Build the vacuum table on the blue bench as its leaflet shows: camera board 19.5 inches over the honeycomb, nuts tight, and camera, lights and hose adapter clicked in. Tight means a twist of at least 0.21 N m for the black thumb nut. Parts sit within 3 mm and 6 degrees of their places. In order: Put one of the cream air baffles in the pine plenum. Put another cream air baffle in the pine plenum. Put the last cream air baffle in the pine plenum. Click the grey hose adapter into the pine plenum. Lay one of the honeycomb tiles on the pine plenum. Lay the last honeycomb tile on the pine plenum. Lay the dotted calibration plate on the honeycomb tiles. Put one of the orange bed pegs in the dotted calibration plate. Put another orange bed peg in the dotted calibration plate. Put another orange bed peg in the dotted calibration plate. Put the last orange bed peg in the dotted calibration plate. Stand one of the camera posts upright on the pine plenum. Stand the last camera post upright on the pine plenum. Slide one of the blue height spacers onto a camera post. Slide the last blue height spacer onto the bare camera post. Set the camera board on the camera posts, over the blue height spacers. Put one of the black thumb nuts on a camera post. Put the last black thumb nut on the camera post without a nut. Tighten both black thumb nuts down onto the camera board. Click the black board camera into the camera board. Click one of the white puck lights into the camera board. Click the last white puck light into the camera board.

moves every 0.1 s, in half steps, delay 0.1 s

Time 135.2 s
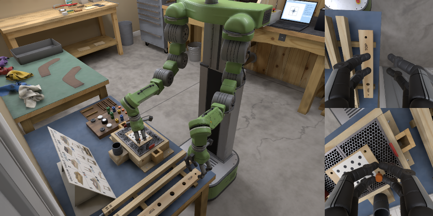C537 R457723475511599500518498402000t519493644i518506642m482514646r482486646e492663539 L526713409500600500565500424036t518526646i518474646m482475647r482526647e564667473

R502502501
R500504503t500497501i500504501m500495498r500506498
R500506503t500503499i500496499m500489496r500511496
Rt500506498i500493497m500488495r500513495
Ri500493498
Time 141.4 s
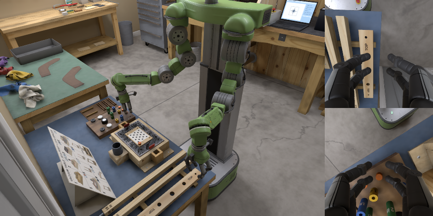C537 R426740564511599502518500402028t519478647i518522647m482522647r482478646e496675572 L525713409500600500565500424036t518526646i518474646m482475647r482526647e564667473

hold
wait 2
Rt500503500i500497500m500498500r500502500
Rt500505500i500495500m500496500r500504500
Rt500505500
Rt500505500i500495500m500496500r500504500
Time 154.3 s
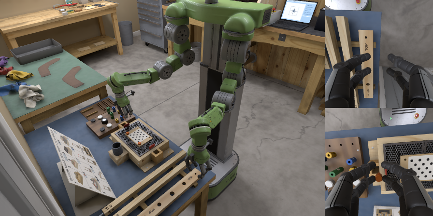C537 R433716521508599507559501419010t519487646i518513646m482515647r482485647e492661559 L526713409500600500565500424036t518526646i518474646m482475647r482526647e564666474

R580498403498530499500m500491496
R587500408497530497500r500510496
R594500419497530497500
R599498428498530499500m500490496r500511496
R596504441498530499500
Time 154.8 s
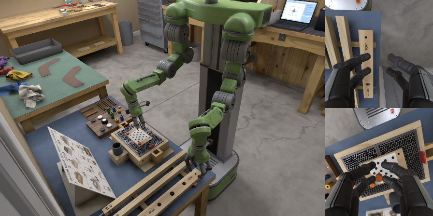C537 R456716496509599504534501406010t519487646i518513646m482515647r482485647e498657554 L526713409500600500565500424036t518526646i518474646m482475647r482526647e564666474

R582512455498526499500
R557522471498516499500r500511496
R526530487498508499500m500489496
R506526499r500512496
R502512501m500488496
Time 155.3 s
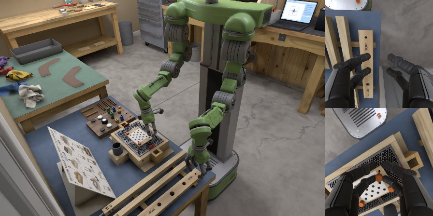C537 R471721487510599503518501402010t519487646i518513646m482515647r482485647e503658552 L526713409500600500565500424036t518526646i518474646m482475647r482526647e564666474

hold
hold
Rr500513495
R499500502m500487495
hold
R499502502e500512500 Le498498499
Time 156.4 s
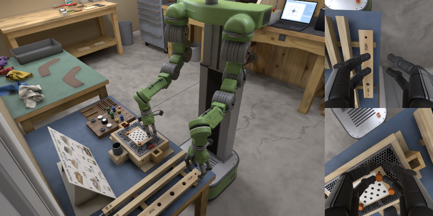C537 R470723487510599502518500402010t519487646i518513646m482514647r482486647e503661553 L526713409500600500565500424036t518526646i518474646m482475647r482526647e564666474

R500504503r500515494
R500506503
R500504503
hold
Rm500484494r500515494
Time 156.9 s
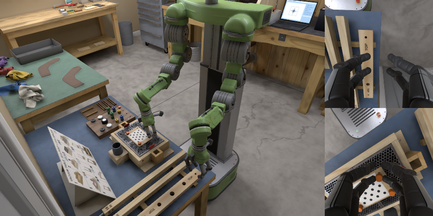C537 R470725487510599502518500402010t519487646i518513646m482514647r482486647e503661552 L526713409500600500565500424036t518526646i518474646m482475647r482526647e564666474

hold
Rm500484493
R502500501
Rm500483493r500516493
R502500501
R502500501
R502502501m500483493
R500504503
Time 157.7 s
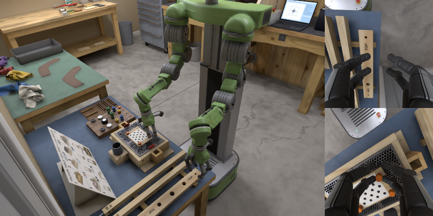C537 R471725487510599502518500402010t519487646i518513646m482514647r482486647e503662553 L526713409500600500565500424036t518526646i518474646m482475647r482526647e564666474

R499506502m500482493r500517493
R499512502
R502514501
R502514501m500482492
R502510501
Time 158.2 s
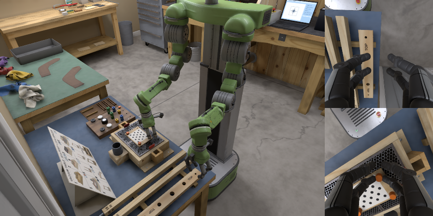C537 R470728487510599502518500402010t519487646i518513646m482514647r482486647e503663552 L526713409500600500565500424036t518526646i518474646m482475647r482526647e564666474

hold
Rm500481492r500518492
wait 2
Rt500494500i500507500m500488493r500511493
Rt500491500i500509500m500492493r500507494
Rm500493494r500506494
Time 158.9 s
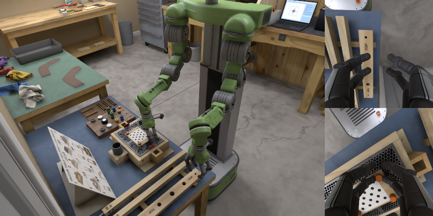C537 R471729487510599502518500402012t519486646i518514646m482514647r482486647e503663552 L526713409500600500565500424036t518526646i518474646m482475647r482526647e564666474

Rm500495495r500505495
Rm500496497r500504497
Ri500501500m500498498r500503498
Rm500499500r500502500
Rm500500501r500501500
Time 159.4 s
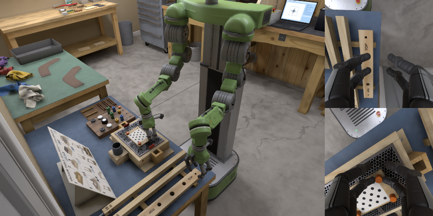C537 R471729487510599502518500402028t519478646i518522647m482515643r482484643e503663552 L526713409500600500565500424036t518526646i518474646m482475647r482526647e564666474

Rm500501501r500500501
Rm500502501r500499501
Rm500503501r500498502
Rm500504502r500497502
Rm500504502r500496502
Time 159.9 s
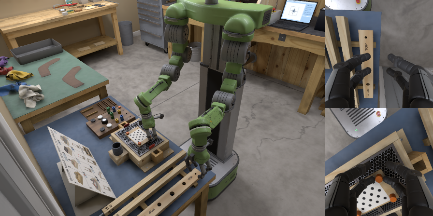C537 R471729487510599502518500402028t519478646i518522647m482517644r482483645e503663552 L526713409500600500565500424036t518526646i518474646m482475647r482526647e564666474

Rr500496501
R497486503m500502501
R493466505
R469468519
R432484537
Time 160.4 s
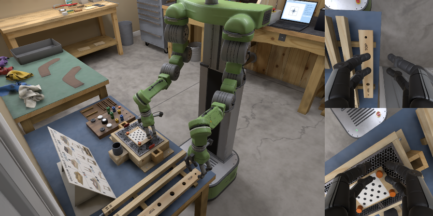C537 R469725487510599502518500402028t519478646i518522647m482521647r482478646e503662553 L526713409500600500565500424036t518526646i518474646m482475647r482526647e564666474

R408496554
R399500568
R405500580
R412500591
R420498597
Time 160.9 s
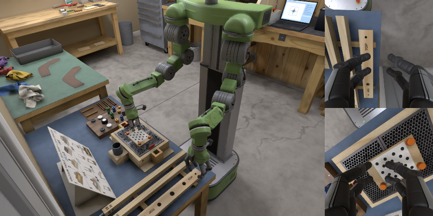C537 R444724505511599502518500402028t519478646i518522647m482521647r482478646e495661555 L526713409500600500565500424036t518526646i518474646m482475647r482526647e564666474

R427498603
R435500610
R441500612
R449500615
R456500619
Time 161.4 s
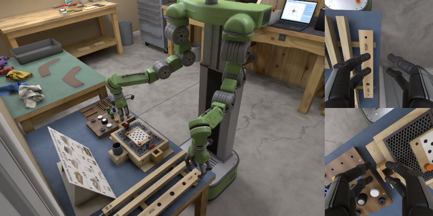C537 R425724534511599501518499402028t519478646i518522647m482521647r482478646e490662562 L526713409500600500565500424036t518526646i518474646m482475647r482526647e564666474

R462500621
R468498623
R471498623
R470500620
R473512604
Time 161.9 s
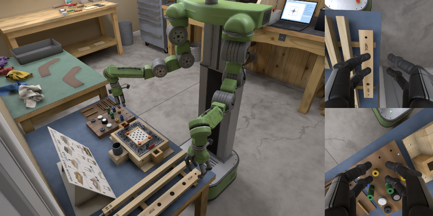C537 R416724567511599501518499402028t519478646i518522647m482521647r482478646e486664571 L526713409500600500565500424036t518526646i518474646m482475647r482526647e564666474

R479528581502500501500
R488536550
R497536520
R500526503
R500510500
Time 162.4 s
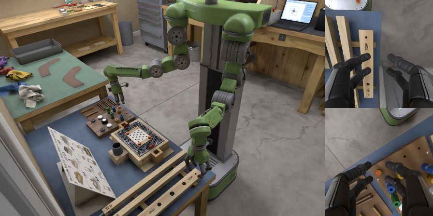C537 R411732582511599501518499402028t519478646i518522647m482521647r482478646e482667576 L525713409500600500565500424036t518526646i518474646m482475647r482526647e564666474

hold
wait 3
R503498500
hold
hold
R501502498e497490500 Le500490500
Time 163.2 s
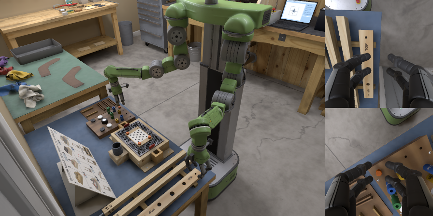C537 R411733582510599502518500402028t519478646i518522647m482521647r482478646e482667576 L526713409500600500565500424036t518526646i518474646m482475647r482526647e564666474

R500518500
R499534502
R500540503
R499530502
R503518500
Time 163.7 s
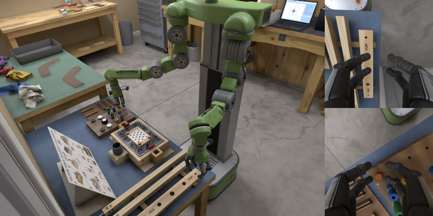C537 R411739582511599502518500402028t519478646i518522647m482521647r482478646e481668576 L526713409500600500565500424036t518526646i518474646m482475647r482526647e565665474

R503504500
R503502500m500501500
hold
Rt500502500i500497500m500498500r500502500
Rt500507500i500495500m500496500r500504500
Rt500509500
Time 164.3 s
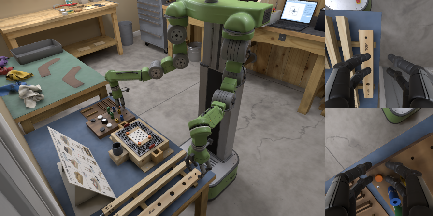C537 R411741582510599502518500402028t519478646i518522647m482521646r482478646e481669576 L526713409500600500565500424036t518526646i518474646m482475647r482526647e565665474

Rt500504500i500495500m500496500r500504500
Rt500504500i500495500m500496500r500504500
Rm500496500r500504500
Rm500496500r500504500
Rr500504500
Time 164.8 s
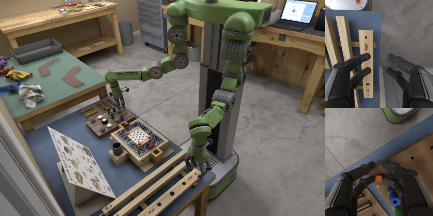C537 R411741582510600502518500402012t519486646i518514647m482516646r482483646e481669576 L526713409500600500565500424036t518526646i518474646m482475647r482526647e565665474

Rt500502499i500495498m500496499r500504499
Rt500505498i500491497m500491497r500508497
R503498500t500508497i500488495m500488495r500512495
R503480500
R502456501
R502430501t500495502i500508503m500499501r500502501
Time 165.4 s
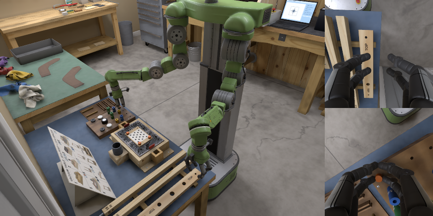C537 R411739581510599502518500402000t519492644i518505643m482514646r482485646e481668576 L525713409500600500565500424036t518526646i518474646m482475647r482526647e565665474

R503414497r500503501
R511410473t500495502m500498501
R519416444r500504500
R527446412m500496500
R535480389m500495499r500505499
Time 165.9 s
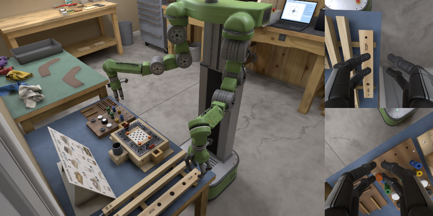C537 R413718576509600502518500402009t519487646i518513646m482516648r482485648e484660574 L526713409500600500565500424036t518526646i518474646m482475647r482526647e565665474

R536498378
R533500375m500494498r500505498
R538500376r500506498
R544500379m500493497e509502469 Le500498500
R554500385e514512470 Le500496500
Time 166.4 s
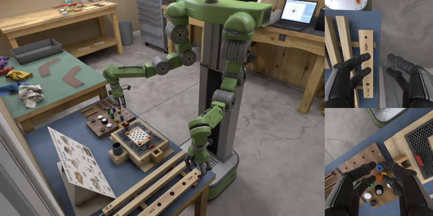C537 R422716544510599503518501402010t519487646i518513646m482515648r482485648e489657565 L526713409500600500565500424036t518526646i518474646m482475647r482526647e565665474

R565498390m500493497r500506497e520506475
R582498404m500493497r500507497
R594500419m500492497
R590508439
R573516456m500492497r500508497
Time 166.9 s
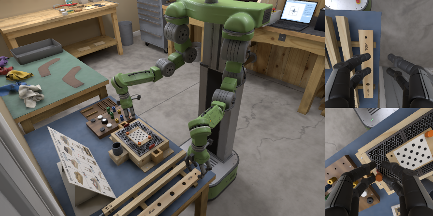C537 R441716516509600503518501402010t519487646i518513646m482515647r482485647e497658560 L526713409500600500565500424036t518526646i518474646m482475647r482526647e565664474

R543528475
R515532491
R503522500m500491496r500509496
hold
hold
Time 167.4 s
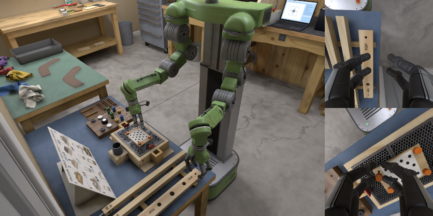C537 R451722509510599502518500402010t519487646i518513646m482515647r482485647e501660561 L526713409500600500565500424036t518526646i518474646m482475647r482526647e565664474

Rm500490496
Rr500510496
hold
hold
R500500500m500489496r500511496
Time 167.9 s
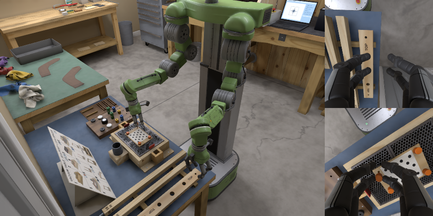C537 R451722509510599502518500402010t519487646i518513646m482514647r482485647e501660561 L526713409500600500565500424036t518526646i518474646m482475647r482526647e565664474

R499502502
R500504503e498514499 Le498498499
R500504503e498516499 Le498496499
R502502501m500488496r500512496
R502502501
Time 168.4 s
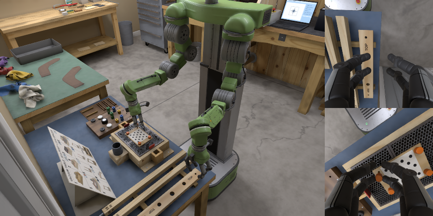C537 R451723510510599502518500402010t519487646i518513646m482514647r482485647e501662561 L526713409500600500566500424036t518526646i518474646m482475647r482526647e565664474

R502504501
Rr500513496
R499504502m500487496
R499506502
Rr500513495
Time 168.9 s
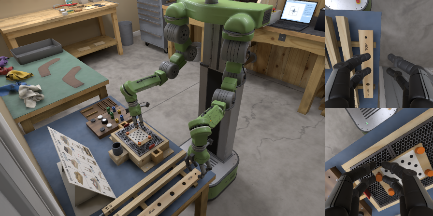C537 R451724509510599502518500402010t519487646i518513646m482515647r482486647e501663561 L526713409500600500565500424036t518526646i518474646m482475647r482526647e565663474

R502500501
Rm500486495r500514495
hold
Rr500514494
hold
R503498503m500486494r500515494
R503500503m500485494
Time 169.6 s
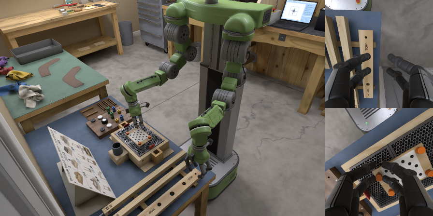C537 R451725509510599502518500402010t519487646i518513646m482514647r482486647e501663561 L526713409500600500565500424036t518526646i518474646m482475647r482526647e565663474

R502502501r500515494
R502504501
R502504501m500485493
R502508501r500515493
R499512502m500484493
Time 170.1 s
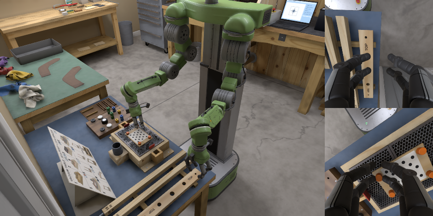C537 R451726510510599502518500402010t519487646i518513646m482514647r482486647e501663561 L526713409500600500565500424036t518526646i518474646m482475647r482526647e565663474

R499514502r500516493
R502514501
R502508501m500484493
hold
hold
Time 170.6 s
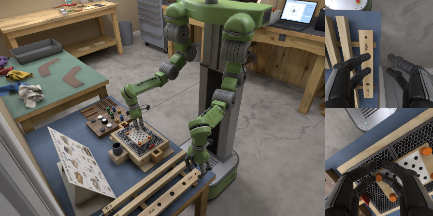C537 R451729509510599502518500402010t519487646i518513646m482514647r482486647e501665561 L526713409500600500565500424036t518526646i518474646m482475647r482526647e565663474

Rt500497500i500503500m500487493r500513493
Rt500491500i500509500m500493494r500507494
Rm500495494r500505494
Rm500496496r500504496
Rm500497497r500503497
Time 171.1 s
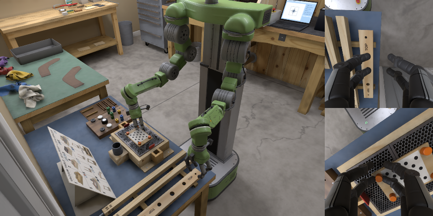C537 R451729509510599502518500402023t519480647i518519646m482515644r482485644e501665561 L526713409500600500565500424036t518526646i518474646m482475647r482526647e565663474

Rm500499499r500502499
Rm500499500r500501500
Rm500501501r500500501
Rm500502501r500498501
Rm500503501r500498501
Rm500504502r500496502
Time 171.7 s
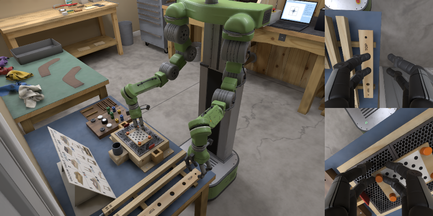C537 R451729509510599502518500402028t519478646i518522646m482517644r482484644e501665561 L526713409500600500565500424036t518526646i518474646m482475647r482526647e565663474

Rm500504502r500495502
Rm500503502r500496502
R502494501t500497500i500503500m500505501r500494501 L499496502
R500476503 L491486505
R492458507500498500500 L474480510
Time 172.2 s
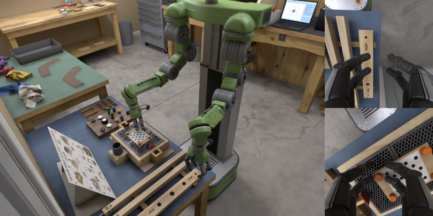C537 R451728509510599502518500402029t519478647i518522646m482521646r482478646e501664561 L525713409500600500565500424036t518526646i518474646m482475647r482526647e565663474

R462458521499490502500m500502500 L441494519
R432470540499482504500 L411514531
R412484558499476504500 L394524536
R408496573499472504500 L389526536
R418500586498472506500 L389526536
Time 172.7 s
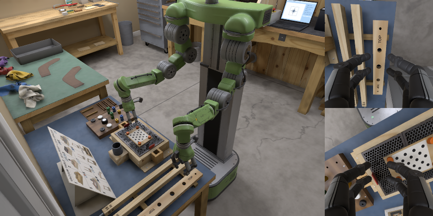C537 R438720517508600502530499405034t519475647i518525646m482525647r482475647e496662560 L507714415501600500565500424036t518526646i518474646m482475647r482526647e557661472

R433498600499470507500 L392524536
R454498609499470507500 L394524536500502503500
R471498610497472507500 L400526535
R488500601498476506500 L419536527
R499500584499480504500 L448542517
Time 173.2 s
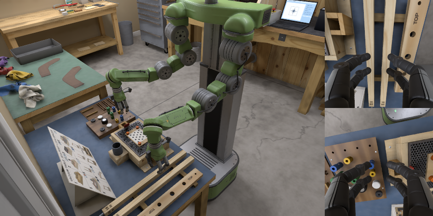C537 R421720544503600500555499416034t519475647i518525646m482525647r482475647e493666567 L477721424501600501565500424036t518526646i518474646m482475647r482526647e539659469

R505500561500484503500 L477542507
R504498539500490503500 L496534502
R503498518 L503518500
R503498505
L503498500499500502500
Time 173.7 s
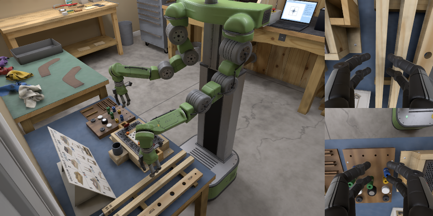C537 R421720559500600499565499424034t519475647i518525646m482525647r482475647e496668571 L470731427500600501565500424036t518526646i518474646m482474647r482526647e534660469

hold
L501502498
L501516496
L502530494
L502536494
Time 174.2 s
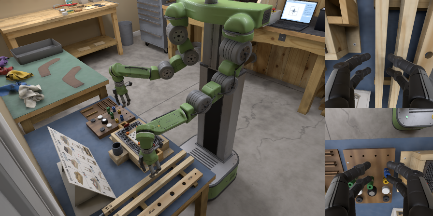C537 R421720559500600500565500424034t519475647i518525646m482525647r482475647e496668571 L470732426500600500565500424036t518526646i518474646m482474647r482526647e534661468

L503534497
L503530500
L503524500
hold
L502502501
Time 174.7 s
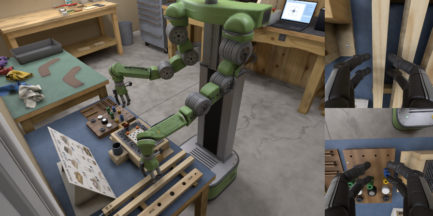C537 R421720559500600500565500424034t519475647i518525646m482525647r482475647e496668571 L470741425500600500565500424036t518526646i518474646m482474647r482526647e533663467

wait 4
L503498500
hold
hold
Lm500501500r500499500
Lt500495500i500505500m500506500r500495500
hold
Lt500495500m500506500r500495500
Lt500495500i500505500m500505500r500495500
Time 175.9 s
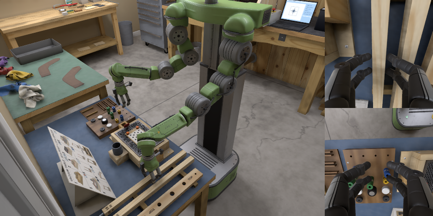C537 R421720559500600500565500424034t519475647i518525646m482525647r482475647e496668571 L470742425500600500565500424032t518524646i518476646m482477647r482524647e533663467

Lt500495500i500505500m500501499r500495500
Lt500501500i500501500r500500499
Lt500484493i500522490m500525489r500477490
Lt500472486i500539478m500542477r500461478
Re497508500 L503486500t500467482i500544472m500546471r500455472e498496499
L503464500i500544472m500546470r500455471
